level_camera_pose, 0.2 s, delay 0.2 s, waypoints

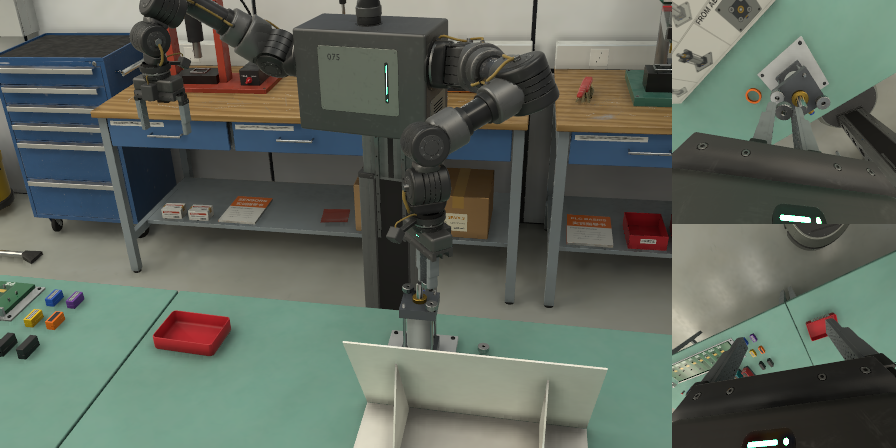R -439 590 1657, 0 100 0, 90 0 -43, 110. L 136 802 1262, 0 100 0, -42 0 91, 23. Camera 1018, -3 47 88, 100 6 0
R390648664500600500590500457110 L534701566500600500458500591023

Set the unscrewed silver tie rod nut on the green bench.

L558712563500600500535500594000
